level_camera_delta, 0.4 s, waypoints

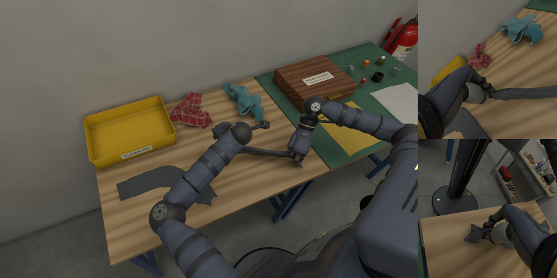R 345 822 496, 0 100 -2, -40 -2 -91, 0, tips 11 33 126, 21 44 123, 8 48 126, -10 43 56, -22 42 51. L 59 754 533, 0 100 2, 37 2 -93, 0, tips 14 -38 125, 23 -49 125, 4 -42 122, -10 -43 56, -22 -42 51. Base. Camera 875, -1 81 59, 100 1 0

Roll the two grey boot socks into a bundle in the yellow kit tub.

R498491504t507530490i499495498m497489494r500500500l501499500 L498495504500500500500t503477491i497510496m501505497r500500500l500500500 B500500500
